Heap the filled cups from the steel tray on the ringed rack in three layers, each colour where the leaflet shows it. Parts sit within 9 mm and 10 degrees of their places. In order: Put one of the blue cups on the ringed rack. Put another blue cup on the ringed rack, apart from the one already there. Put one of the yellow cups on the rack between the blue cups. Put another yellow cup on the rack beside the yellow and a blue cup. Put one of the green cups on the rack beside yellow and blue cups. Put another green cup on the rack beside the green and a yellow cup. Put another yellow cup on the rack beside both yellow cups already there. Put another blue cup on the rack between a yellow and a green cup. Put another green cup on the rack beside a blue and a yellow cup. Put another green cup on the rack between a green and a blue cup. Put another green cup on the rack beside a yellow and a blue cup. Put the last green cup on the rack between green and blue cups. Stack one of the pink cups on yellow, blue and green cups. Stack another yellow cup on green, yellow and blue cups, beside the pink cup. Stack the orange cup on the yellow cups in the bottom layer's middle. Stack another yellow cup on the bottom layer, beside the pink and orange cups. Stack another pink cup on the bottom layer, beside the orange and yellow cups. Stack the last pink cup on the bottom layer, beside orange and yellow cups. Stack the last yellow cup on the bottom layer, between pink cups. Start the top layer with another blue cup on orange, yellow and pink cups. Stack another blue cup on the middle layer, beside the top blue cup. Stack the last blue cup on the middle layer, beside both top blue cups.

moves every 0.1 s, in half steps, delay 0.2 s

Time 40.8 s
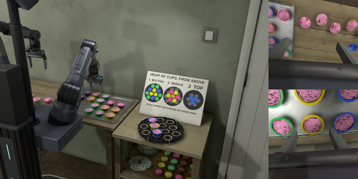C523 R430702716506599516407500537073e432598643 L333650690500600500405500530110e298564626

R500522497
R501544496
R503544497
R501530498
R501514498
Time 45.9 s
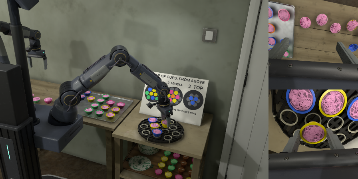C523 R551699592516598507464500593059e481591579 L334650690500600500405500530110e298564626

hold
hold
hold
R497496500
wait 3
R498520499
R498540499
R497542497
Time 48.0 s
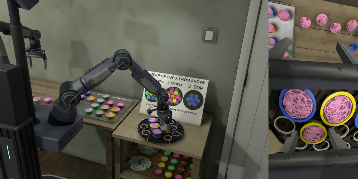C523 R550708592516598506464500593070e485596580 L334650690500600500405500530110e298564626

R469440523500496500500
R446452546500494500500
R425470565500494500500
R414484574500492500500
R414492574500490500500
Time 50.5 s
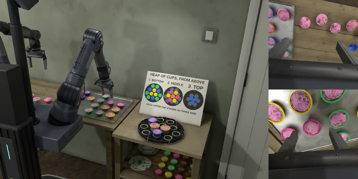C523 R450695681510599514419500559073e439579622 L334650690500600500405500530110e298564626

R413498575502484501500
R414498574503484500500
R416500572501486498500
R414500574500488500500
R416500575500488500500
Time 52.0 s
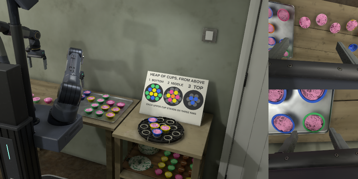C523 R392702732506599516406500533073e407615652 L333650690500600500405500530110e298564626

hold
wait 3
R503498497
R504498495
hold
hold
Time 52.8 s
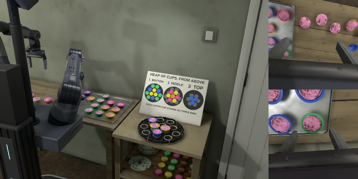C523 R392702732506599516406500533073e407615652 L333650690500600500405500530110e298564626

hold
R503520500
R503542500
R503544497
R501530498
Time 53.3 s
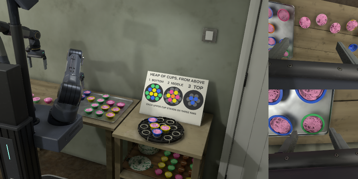C523 R393706732506599516406500533073e407618653 L333650690500600500405500530110e298564626

R500516497
hold
hold
R501496498500498500483
hold
hold
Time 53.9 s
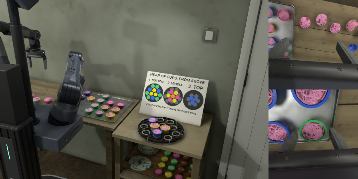C523 R393711732506599516406500533073e407620654 L333650690500600500405500530110e298564626

hold
hold
hold
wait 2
R501482496
R502462494500502500500
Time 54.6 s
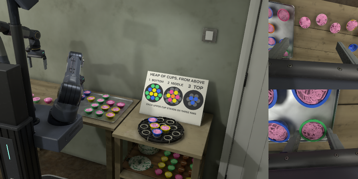C523 R393711732506599516405500532059e407620654 L333650690500600500405500530110e298564626

R512442486500504500500
R525436471500508500500
R549442450500512500500
R569456433500514500500
R581474422500518500500
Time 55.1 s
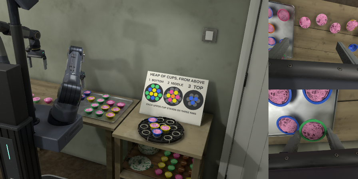C523 R396699728506598516407500536059e409610650 L333650690500600500405500530110e298564626

R584486419500520500500
R585494415500522500500
R584496416500522500500
R585498418498524499500e544460459
R584498419497524500500e541466459
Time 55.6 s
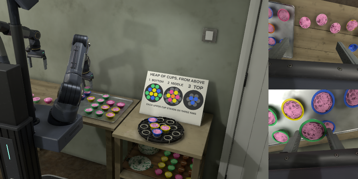C523 R420694706509598516416499554059e423587636 L333650690500600500405500530110e298564626

R585498418499526502500e537466458
R584498416500528500500e531468458
R582498418500530500500e530472460
R582498418498530499500e530478460
R584496416498530499500
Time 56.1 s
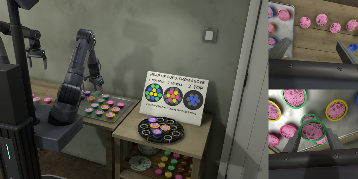C523 R442694684512598512432499573059e432578624 L334650690500600500405500530110e298564626

R582498418500530500500
R584498416500532500500
R585498415500534500500
R582498418500532500500
R584498416498532499500
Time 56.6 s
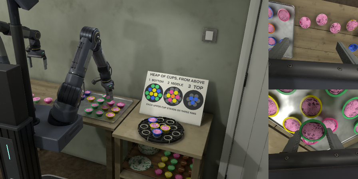C523 R464693662515598508455499590059e441573613 L334650690500600500405500530110e298564626

R584498416498532499500
R581496417500532500500
R581498417500532500500
R582498418500532500500
R584498416500532500500
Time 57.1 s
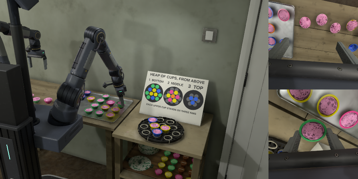C523 R484693643517599504481500598059e447572605 L334650690500600500405500530110e298564626

R581496417498530499500
R581498417498530499500
R584498416500530500500
R581498419500528500500
R581496417500526500500
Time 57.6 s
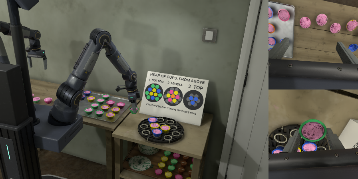C523 R506693621517599498509500600059e456573597 L334650690500600500405500530110e298564626

R581498417500526497500
R581498417500524497500
R581498419500522500500
R581498419500520500500
R579500418500520500500
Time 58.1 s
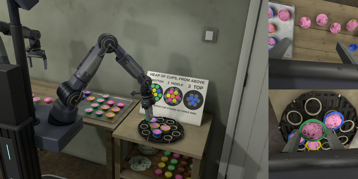C523 R529693599516598494533500595059e465577591 L334650690500600500405500530110e298564626

R577504421500518500500
R570508429500514497500
R561512436500510497500
R541518456500506500500
R524520473500504500500
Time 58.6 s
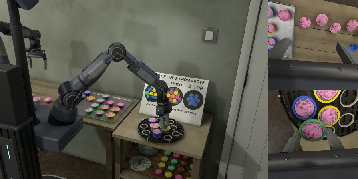C523 R549695579515599492547500588059e477588587 L334650690500600500405500530110e298564626

R511514488
hold
R498498499
hold
hold
hold
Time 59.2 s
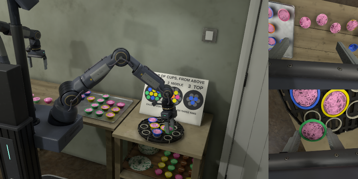C523 R554698574515599491549500587059e483594585 L334650690500600500405500530110e298564626

R494496500
hold
hold
R497498500
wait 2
R497520497
R497538497
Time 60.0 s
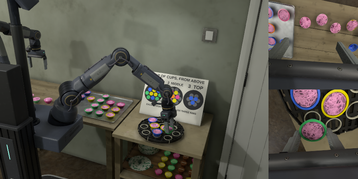C523 R554698574515599491549500587059e482593585 L334650690500600500405500530110e298564626

R498542499
R498530499
R498518499
R498510499501502498510
hold
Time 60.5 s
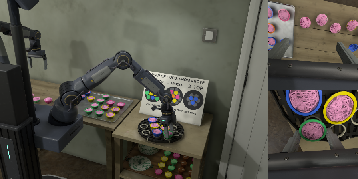C523 R554707574515599491549500587059e486598585 L334650690500600500405500530110e298564626

R498500499500500500500
hold
hold
hold
R497480500
R496464502500500500506
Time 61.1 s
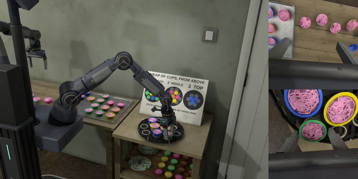C523 R554708574515599492550500587069e486599585 L334650690500600500405500530110e298564626

R486448507500496500500
R470444516500494500500
R444452534500488500500
R420466549502484501500
R409482553500480503500
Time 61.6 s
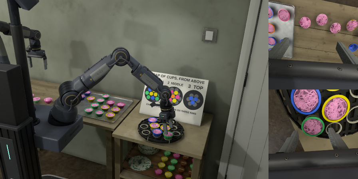C523 R550697577515599492547500588075e478588586 L334650690500600500405500530110e298564626

R409492553500476503500
R408498557500472503500
R409500556500472503500
R406500556500470503500
R405500558500468503500
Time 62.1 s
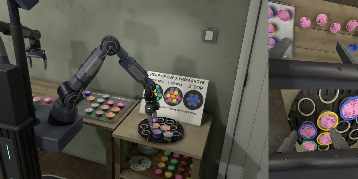C523 R526694592515599496527500596075e466577586 L334650690500600500405500530110e298564626

R408500557502468504500
R409500556502466504500
R406500556500466503500
R405500558500466503500
R408500557500466503500
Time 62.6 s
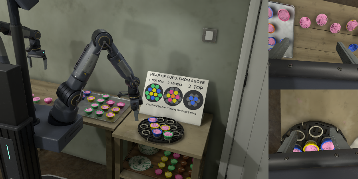C523 R504695605513599500501500600075e458571586 L334650690500600500405500530110e298564626

R409500556500466503500
R406500556500466503500e480492514
R407500554500470503500e481494518
R409502556500472503500
R406502556500472503500
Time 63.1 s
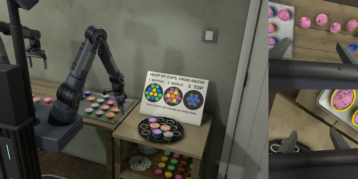C523 R480695621511599503469500595075e450568589 L334650690500600500405500530110e298564626

R409504553499474502500
R409508553499478502500
R420514549500482503500
R433518540500486503500
R454524526
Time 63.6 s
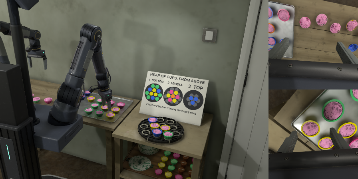C523 R453697637509600505446501584075e441568603 L334650690500600500405500530110e298564626

R474524515500496500500
R489514506502496501500
R496504502
hold
hold
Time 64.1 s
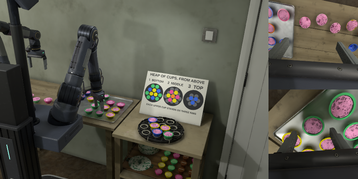C523 R444702643507600505441500581075e437571611 L334650690500600500405500530110e298564626

hold
hold
R500500497
R503500497
hold
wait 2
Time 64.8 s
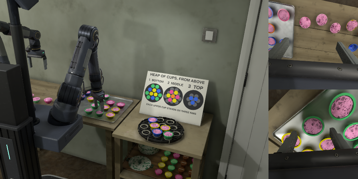C523 R445702643507600505441500581075e438571611 L334650690500600500405500530110e298564626

R498522499
R498542499
R500542497
R500530497
R500516497
hold
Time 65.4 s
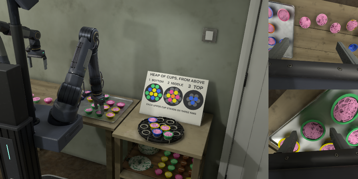C523 R444710643507600505441500581075e437576620 L334650690500600500405500530110e298564626

hold
R500498497500500500481
hold
hold
R500500500
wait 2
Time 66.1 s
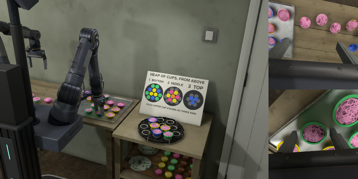C523 R445711642507600505441500581068e437576620 L334650690500600500405500530110e298564626

hold
hold
R500482500500500500497
R503464497500500500497
R512444492500502500497
R530436484500502500497
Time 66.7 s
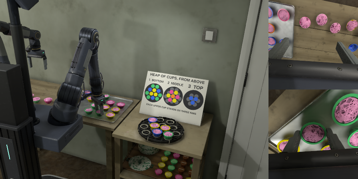C523 R445707643507600505441500581059e437574617 L334650690500600500405500530110e298564626

R556442472500504500500
R581456459500504500500
R597474452500506500500
R602486451498506499500
R600494452498506499500
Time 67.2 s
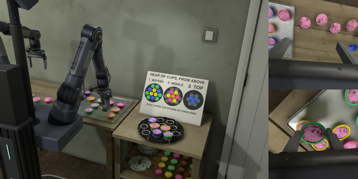C523 R461695635507600505444499583059e447568595 L334650690500600500405500530110e298564626

R602496451501506498500
R602498451501508498500
R599498451498508499500
R602498451498508499500
R599496451500508500500
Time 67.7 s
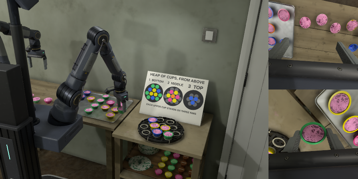C523 R488694622507600504449500586059e456570587 L334650690500600500405500530110e298564626

R600496452501508498500
R600498452501508498497
R599498451500506500497
R600498449498506499497
R602496451500508497500
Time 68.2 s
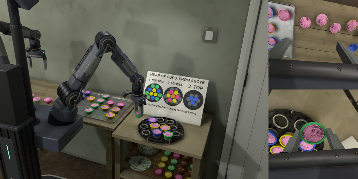C523 R513693610507600504455500589059e463574584 L334650690500600500405500530110e298564626

R602496451501508498497
R602496451500508500497
R597498452498506499497
R599500451498506499497
R596504451501506498500
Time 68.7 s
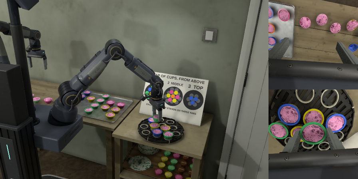C523 R543693596508600503461500592059e477586583 L334650690500600500405500530110e298564626

R589508456501504498497
R574512464501502498497
R551516475
R531520482498502499497
R514512493498502499497
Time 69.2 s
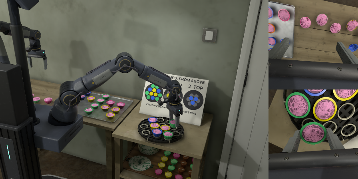C523 R563696587508600504464499593059e488600581 L334650690500600500405500530110e298564626

R504502498500500497497
R498498499501500498497
hold
R498498499500500500500
R498500499500500500497
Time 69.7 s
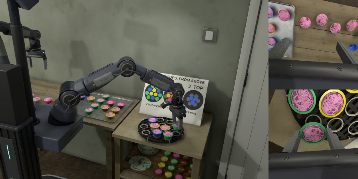C523 R566698585508600503465500594059e491606580 L334650690500600500405500530110e298564626

R497518500
R497538500
R497540500500500500497
R498530499498500499497
R497518500500500497497
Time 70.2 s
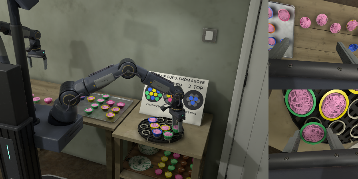C523 R566705585508600503465500594059e492609580 L334650690500600500405500530110e298564626

R497512500501500498511
hold
hold
hold
hold
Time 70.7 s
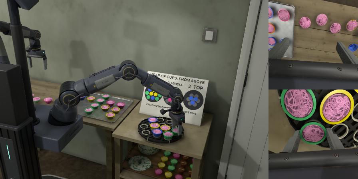C523 R566708586509600503465500594059e493611580 L334650690500600500405500530110e298564626

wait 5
R496496499
hold
hold
hold
R498482499
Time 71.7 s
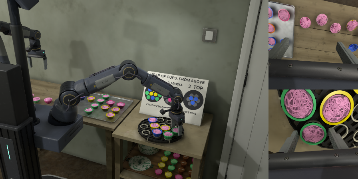C523 R566708585508600503465500594070e493610580 L334650690500600500405500530110e298564626

R496462502500500500503
R485446511500498500500
R470440522500496500500
R445452539500494500500
R423468558500492500500
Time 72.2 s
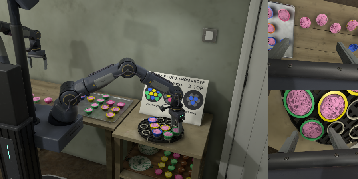C523 R565702587508600503464500593070e491606581 L334650690500600500405500530110e298564626

R412484567500490500500
R410492570500488500500
R410496567500488500500
R410498567500486500500
R411500566499484502500
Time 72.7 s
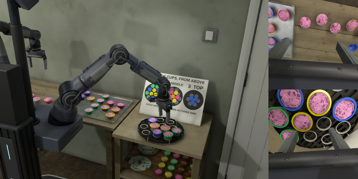C523 R543695603509600504456500590073e477587586 L334650690500600500405500530110e298564626

R411500568500484503500
R410498570502484501500
R408498569500482500500
R411498566500482500500
R412500567500482500500
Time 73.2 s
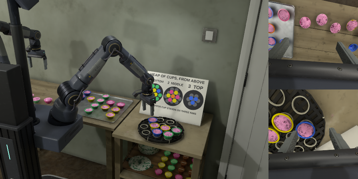C523 R520695622508600505443500582073e468579591 L334650690500600500405500530110e298564626

R411500568500482500500
R411500568502482501500
R410500570502480501500
R410500567499480502500
R410500567499480502500
